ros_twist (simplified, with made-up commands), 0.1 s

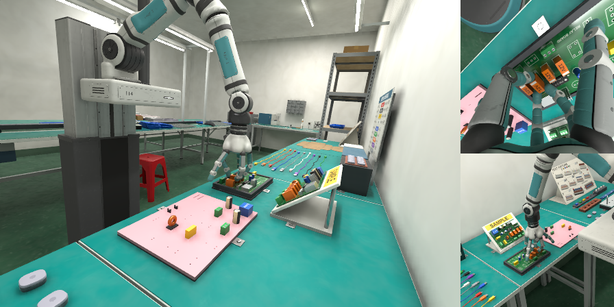R 529 107 41, 0 0 -100, 100 0 0, 26, tips 0 -21 146, 101 -33 139, 13 18 146, -12 17 147, -101 -33 139. Base. Camera 850 -522 275, -47 86 -22, 86 50 9

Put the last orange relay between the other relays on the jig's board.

twist: {linear: {x: -0.012, y: 0.003, z: -0.016}, angular: {x: 0.00, y: 0.00, z: 0.00}}
gripper: {position: 0.011}
thumb: {thumb_x: 0.000, thumb_y: 0.000, thumb_z: 0.000}
index: {index_x: 0.000, index_y: 0.000, index_z: 0.000}
middle: {middle_x: 0.000, middle_y: 0.000, middle_z: 0.000}
ring: {ring_x: 0.000, ring_y: 0.000, ring_z: 0.000}
little: {little_x: 0.000, little_y: 0.000, little_z: 0.000}
cmd_vel: {linear: {x: 0.000, y: 0.000}, angular: {z: 0.00}}
